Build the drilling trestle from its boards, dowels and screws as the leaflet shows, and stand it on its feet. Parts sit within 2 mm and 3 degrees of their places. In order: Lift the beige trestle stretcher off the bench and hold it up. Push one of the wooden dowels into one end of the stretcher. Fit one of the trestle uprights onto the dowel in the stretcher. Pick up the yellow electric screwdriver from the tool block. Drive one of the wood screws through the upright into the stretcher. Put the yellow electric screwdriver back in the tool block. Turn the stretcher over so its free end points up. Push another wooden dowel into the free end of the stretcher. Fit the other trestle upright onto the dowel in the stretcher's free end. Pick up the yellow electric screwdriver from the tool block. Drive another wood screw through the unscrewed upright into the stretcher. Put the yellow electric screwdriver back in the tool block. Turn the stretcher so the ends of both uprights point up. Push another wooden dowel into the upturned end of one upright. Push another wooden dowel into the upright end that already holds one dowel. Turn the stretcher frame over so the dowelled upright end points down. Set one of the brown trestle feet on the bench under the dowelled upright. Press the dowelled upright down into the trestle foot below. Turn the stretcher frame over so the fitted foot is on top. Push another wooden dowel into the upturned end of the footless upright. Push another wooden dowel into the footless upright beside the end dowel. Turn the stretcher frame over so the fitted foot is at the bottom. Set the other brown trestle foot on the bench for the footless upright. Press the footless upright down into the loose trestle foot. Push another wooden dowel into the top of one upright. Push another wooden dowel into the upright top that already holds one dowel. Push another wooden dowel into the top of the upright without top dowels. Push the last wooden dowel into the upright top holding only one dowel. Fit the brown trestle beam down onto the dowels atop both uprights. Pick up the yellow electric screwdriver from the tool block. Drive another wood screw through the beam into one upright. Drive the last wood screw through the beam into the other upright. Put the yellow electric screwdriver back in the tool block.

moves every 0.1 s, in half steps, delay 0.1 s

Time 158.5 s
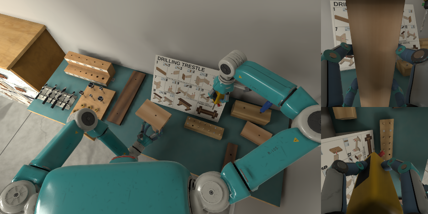C564 R549683348500600501406500465034t500475622i524500622m500523622r476500622e592621288 L478727332558500581557429459079t500547623i545500622m500455622r452500623e408673317

R417538479500464500500 Li441494462m508560462r553492474
R418538480500464500500 Li441494462m508560462r553492474
R421538480499466501500 Li441494462m508560462r553492474
R430536482499470501500 Li441494462m508560462r553492474
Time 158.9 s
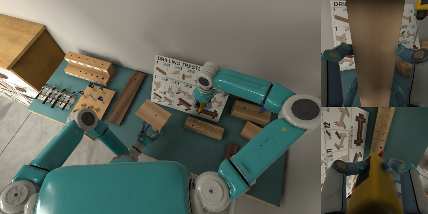C564 R528694343500600500422500438034t500476622i524500622m500523622r476500622e585624300 L478727332558500581557429459079t500548623i545500622m500455622r452500623e408673317

R446534486501476501500e471510535 Li441494462m508560462r553492474
R463530488501482501500e477506525 Li441494462m508560462r553492474
R481520494 Li441494462m508560462r553492474
R493510496500498500500 Li441494462m508560462r553492474
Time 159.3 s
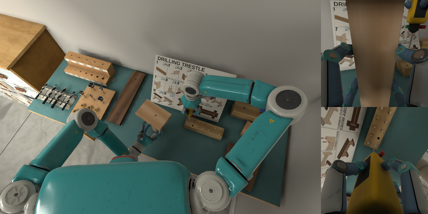C564 R519701341500600500431500428034t500476622i524500622m500523622r476500622e580626306 L478727332558500581557429459079t500548623i545500622m500455622r452500623e408673317

R500502497 Li441494462m508560462r553492474
Li441494462m508560462r553492474
Li441494462m508560462r553492474
Li441494462m508560462r553492474
R501496499 Li441493462m508560462r553492474
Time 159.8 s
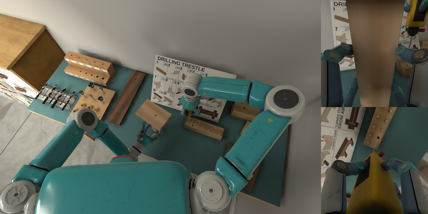C564 R519702341500600500431500428034t500476622i524500622m500523622r476500622e580627306 L478727332558500581557429459079t500548623i545500622m500455622r452500623e408673317

R503502494 Li441493462m508560462r553492474
R504508493 Li441493462m508560462r553492474
R505510491 Li441493462m508560462r553492474
R504510493 Li441493462m508560462r553492474
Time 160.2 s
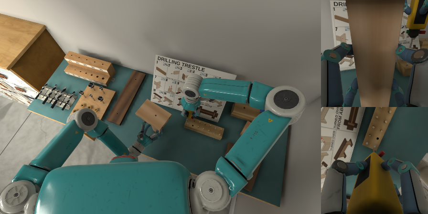C564 R520704340500600500431500428034t500476622i524500622m500523622r476500622e580628306 L478727332558500581557429459079t500548623i545500622m500455622r452500623e408673317

R504508496 Li441493462m508560462r553492474
R501504499 Li441493462m508560462r553492474
R500502497 Li441493461m508560461r553492474
R499504499 Li441493461m508560461r553492474
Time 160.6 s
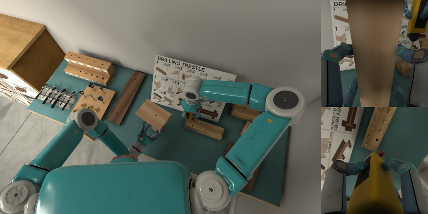C564 R521706340500600500431500428034t500476622i524500622m500523622r476500622e581628306 L478727332558500581557429459079t500548623i545500622m500455622r452500623e408673317

R500504497 Li441493462m508560462r553492474
R501506499 Li441493462m508560462r553492474
Rt500538470i452500451r547500451 Li441493462m508560462r553492474
Li441493461m508560461r553492474
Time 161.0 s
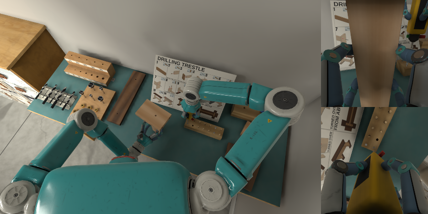C564 R520707340500600501431500428034t500476621i523500622m500523622r476500622e580629306 L478727332558500581557429459079t500547623i545500622m500455622r452500623e408673317

Li441493461m508560461r553492474
R500500497 Li441493462m508560462r553492474
Li441493462m508560462r553492474
R501502499 Li441493462m508560462r553492474
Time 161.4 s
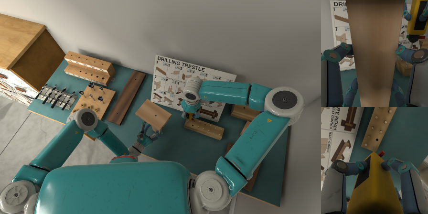C564 R520707340500600501431500428034t500475621i524500622m500523622r476500621e580629307 L478727332558500581557429459079t500547623i545500622m500455622r452500623e408673317

R501504499 Li441493461m508560461r553492474
Li441493461m508560461r553492474
Li441493461m508560461r553492474
Li441493462m508560462r553492474
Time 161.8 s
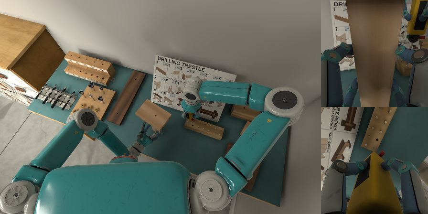C564 R520707340500600501431500428034t500476621i524500622m500523622r476500621e580629307 L478727332558500581557429459079t500548623i545500622m500455622r452500623e408673317

Li441493462m508560462r553493474
Li441493461m508560461r553493474
Li441493461m508560461r553493474
Li441493461m508560461r553493474
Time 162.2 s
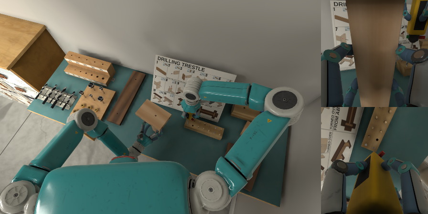C564 R520707340500600501431500428034t500476621i524500622m500523622r476500621e580629307 L478727332558500581557429459079t500548623i545500622m500455622r452500623e408673317

Li441493462m508560462r553493474
Li441493462m508560462r553493474
Li441493461m508560461r553493474
Li441493461m508560461r553493474
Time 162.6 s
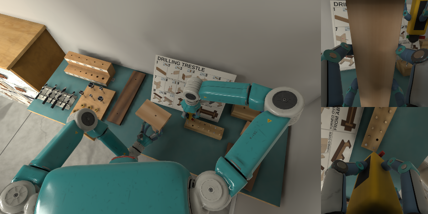C564 R520707340500600501431500428034t500476621i524500622m500523622r476500621e580629307 L478727332558500581557429459079t500547623i545500622m500455622r452500623e408673317

Li441493461m508560461r553493474
Li441493461m508560461r553493474
Li441493461m508560461r553493474
Li441493461m508560461r553493474
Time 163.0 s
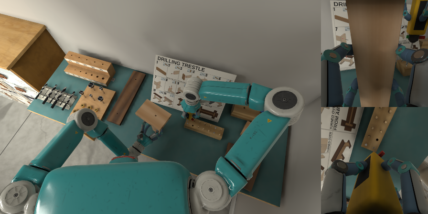C564 R520707340500600501431500428034t500476621i524500622m500523622r476500621e580629307 L478727332558500581557429459079t500548623i545500622m500455622r452500623e408673317

Li441493461m508560461r553493474
Li441493461m508560461r553493474
Li441493461m508560461r553493474
Li441493461m508560461r553493474
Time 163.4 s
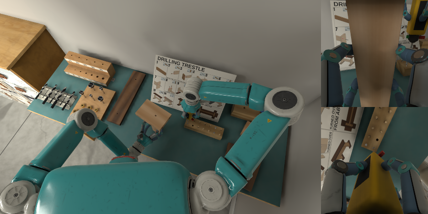C564 R520707340500600501431500428034t500476621i524500622m500523622r476500621e580629307 L478727332558500581557429459079t500548623i545500622m500455622r452500623e408673317

Li441493461m508560461r553493474
Li441493461m508560461r553493474
Li441493461m508560461r553493474
Li441493461m508560461r553493474
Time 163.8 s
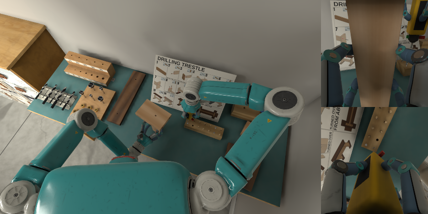C564 R520707340500600501431500428034t500476621i524500622m500523622r476500621e580629307 L478727332558500581557429459079t500548623i545500622m500455622r452500623e408673317

Rt500538471i452501452m501452451 Li441493461m508560461r553493474
Li441493461m508560461r553493474
Li441493461m508560461r553493474
Li441493461m508560461r553493474
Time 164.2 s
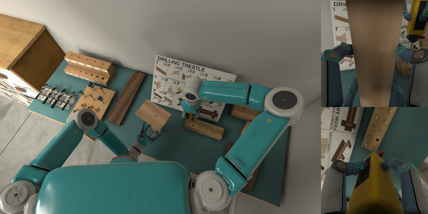C564 R520707340500600501431501428034t500475621i524500622m500523622r476500621e580629307 L478727332558500581557429459079t500548623i545500622m500455622r452500623e408673317

Li441493461m508560461r553493474
Li441493461m508560461r553493474
Li441493461m508560461r553493474
Li441493461m508560461r553493474
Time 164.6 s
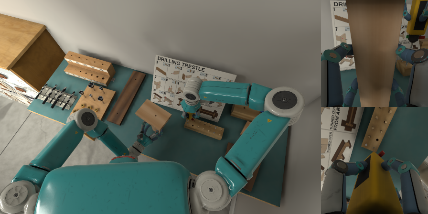C564 R520707340500600501431501428034t500475621i524500622m500523622r476500621e580629307 L478727332558500581557429459079t500548623i545500622m500455622r452500623e408673317

Li441493461m508560461r553493474
R501498499 Li441493461m508560461r553493474
R501492499 Li441493461m508560461r553493474
R500488497 Li441493461m508560461r553493474
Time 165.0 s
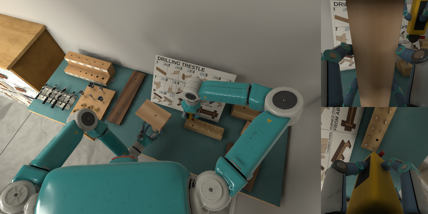C564 R521707340500600501431500428034t500475621i524500622m500523622r476500621e580629306 L478727332558500581557429459079t500548623i545500622m500455622r452500623e408673317

R500480497 Li441493461m508560461r553493474
R500468497 Li441493461m508560461r553493474
R499456499 Li441493461m508560461r553493474
R499444499 Li441493461m508560461r553493474
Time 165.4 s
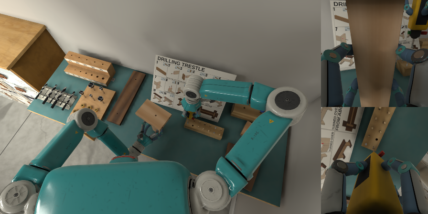C564 R521701340500600501431500428034t500475621i524500622m500523622r476500621e581627305 L478727332558500581557429459079t500548623i545500622m500455622r452500623e408673317

R499434499 Li441493461m508560461r553493474
R493420496 Li441493461m508560461r553493474
R486410495 Li441493461m508560461r553493474
R481398494 Li441493461m508560461r553493474
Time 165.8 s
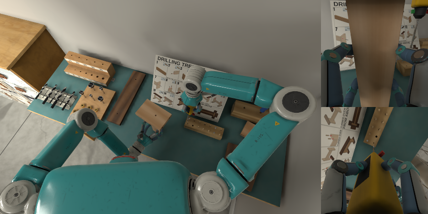C564 R519685339500600501431500428034t500475621i524500622m500523622r476500621e581620303 L478727332558500581557429459079t500548623i545500622m500455622r452500623e408673317

R481392494e484454491 Li441493461m508560461r553493474
R481390494e481452491 Li441493461m508560461r553493474
R481390494 Li441493461m508560461r553493474
R481390494 Li441493461m508560461r553493474
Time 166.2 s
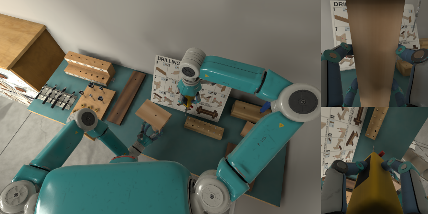C564 R515662338500600500431500428034t500475621i524500622m500523622r476500621e577611301 L478727332558500581557429459079t500548623i545500622m500455622r452500623e408673317

R481392494 Li441493461m508560461r553493474
R477396493 Li441493461m508560461r553493474
R471408490 Li441493461m508560461r553493474
R455430487499500499500 Li441493461m508560461r553493474
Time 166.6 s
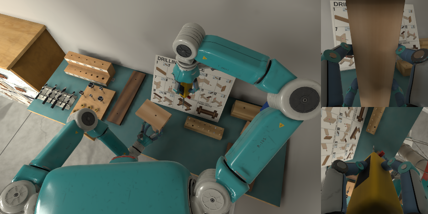C564 R510640337500600500431500428034t500475621i524500622m500523622r476500621e571603301 L478727332558500581557429459079t500548623i545500622m500455622r452500623e408673317

R440452483 Li441493461m508560461r553493474
R423474478e444470517 Li441493461m508560461r553493474
R411490473e439474517 Li441493461m508560461r553493474
R409500472e436480520 Li441493461m508560461r553493474
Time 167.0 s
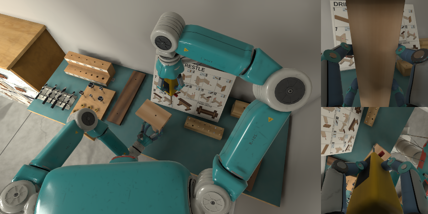C564 R494634333500600500431500428034t500475621i524500622m500523622r476500621e558597305 L478727332558500581557429459079t500548623i545500622m500455622r452500623e408673317

R417506476 Li441493461m508560461r553493474
R440512483 Li441493461m508560461r553493474
R463514488 Li441493461m508560461r553493474
R485512492 Li441493461m508560461r553493474
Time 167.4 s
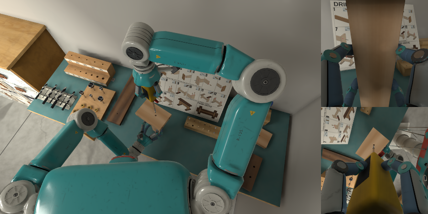C564 R480637329501600500431500428034t500475621i524500622m500523622r476500621e549595308 L478727332558500581557429459079t500548623i545500622m500455622r452500623e408673317

R496510496 Li441493461m508560461r553493474
Li441493461m508560461r553493474
Li441493461m508560461r553493474
Li441493461m508560461r553493474
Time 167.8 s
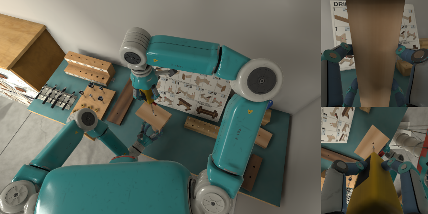C564 R479639329500600500431500428034t500475621i524500622m500523622r476500621e548595309 L478727332558500581557429459079t500548623i545500622m500455622r452500623e408673317

Li441493461m508560461r553493474
R503498497 Li441493461m508560461r553493474
R504502498 Li441493461m508560461r553493474
R507508501 Li441493461m508560461r553493474
R508510500 Li441493461m508560461r553493474
R507508498 Li441493461m508560461r553493474
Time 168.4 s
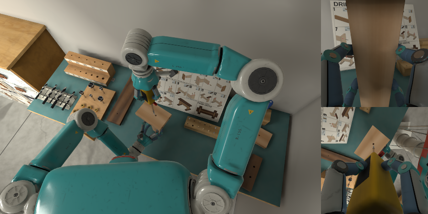C564 R480641329500600500431500428034t500475621i524500622m500523622r476500621e549596309 L478727332558500581557429459079t500548623i545500622m500455622r452500623e408673317

R504502498 Li441493461m508560461r553493474
Ri452501452m501452450 Li441493461m508560461r553493474
Ri452501452m501452450 Li441493461m508560461r553493474
Ri452501452m501452450 Li441493461m508560461r553493474
R500496497i452501452m501452450 Li441493461m508560461r553493474
R500498497i452501452m501452450 Li441493461m508560461r553493474
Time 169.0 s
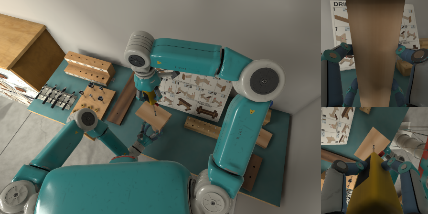C564 R481642329500600500431500428034t500475621i524500622m500523622r476500621e550597309 L478727332558500581557429459079t500548623i545500622m500455622r452500623e408673317

Ri452501452m501452450 Li441493461m508560461r553493474
R500500497i452501452m501452450 Li441493461m508560461r553493474
Ri452501452m501452450 Li441493461m508560461r553493474
R500500497i452501452m501452450 Li441493461m508560461r553493474
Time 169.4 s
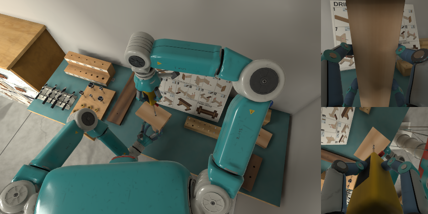C564 R481643329500600500431500428034t500475621i524500622m500523622r476500621e550597310 L478727332558500581557429459079t500548623i545500622m500455622r452500623e408673317

R499500499i452501452m501452450 Li441493461m508560461r553493474
R499500499i452501452m501452450 Li441493461m508560461r553493474
R500500497i452501452m501452450 Li441493461m508560461r553493474
R500500497i452501452m501452450 Li441493461m508560461r553493474
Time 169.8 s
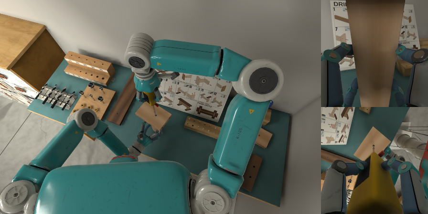C564 R481644329500600500431500428034t500475621i524500622m500523622r476500621e550597310 L478727332558500581557429459079t500548623i545500622m500455622r452500623e408673317

R500500497i452501452m501452450 Li441493461m508560461r553493474
R500502497i452501452m501452450 Li441492461m508560461r553493474
R500506497i452501452m501452450 Li441492461m508560461r553493474
R501506499i452501452m501452450 Li441492461m508560461r553493474
